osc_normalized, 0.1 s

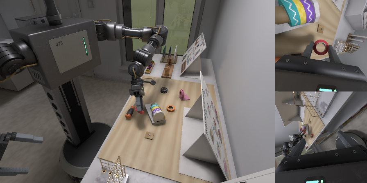R 378 -409 193, 42 65 -63, -17 -63 -76, 110. L 511 44 111, 45 -52 -72, 23 -72 66, 48. Base. Camera 825 -440 641, -45 67 -59, 84 55 -2

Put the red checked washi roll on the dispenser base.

[0.000, 0.000, 0.000, 0.000, 0.000, 0.000, -1.00, -0.037, 0.108, -0.005, -0.138, 0.125, 0.201, 0.22, 0.000, 0.000, 0.000]
